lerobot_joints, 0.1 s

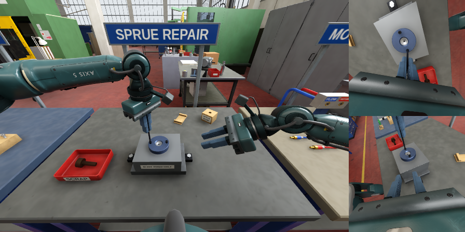R joints 93 71 -90 130 -64 38 -30, 379 -100 168, 19 81 -55, 97 -22 0, 30. L joints 109 31 -93 102 -74 94 -53, 431 97 175, 2 1 -100, -83 56 -1, 5. Torso joints 375. Base. Head 0 34. Camera 118 0 441, 82 0 -57, 0 -100 0
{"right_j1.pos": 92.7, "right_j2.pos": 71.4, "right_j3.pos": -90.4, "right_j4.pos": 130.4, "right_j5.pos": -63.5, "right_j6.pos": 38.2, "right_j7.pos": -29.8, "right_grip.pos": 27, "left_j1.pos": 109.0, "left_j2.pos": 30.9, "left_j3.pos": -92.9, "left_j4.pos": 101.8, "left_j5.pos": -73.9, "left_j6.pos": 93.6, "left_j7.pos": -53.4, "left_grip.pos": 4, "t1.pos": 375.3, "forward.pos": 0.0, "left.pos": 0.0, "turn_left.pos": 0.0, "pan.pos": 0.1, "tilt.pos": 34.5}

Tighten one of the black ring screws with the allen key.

{"right_j1.pos": 92.7, "right_j2.pos": 71.3, "right_j3.pos": -90.4, "right_j4.pos": 130.4, "right_j5.pos": -63.6, "right_j6.pos": 38.2, "right_j7.pos": -29.8, "right_grip.pos": 27, "left_j1.pos": 108.4, "left_j2.pos": 30.9, "left_j3.pos": -92.4, "left_j4.pos": 101.6, "left_j5.pos": -74.3, "left_j6.pos": 93.9, "left_j7.pos": -58.7, "left_grip.pos": 0, "t1.pos": 375.3, "forward.pos": -0.1, "left.pos": 0.0, "turn_left.pos": 0.0, "pan.pos": 0.2, "tilt.pos": 34.4}
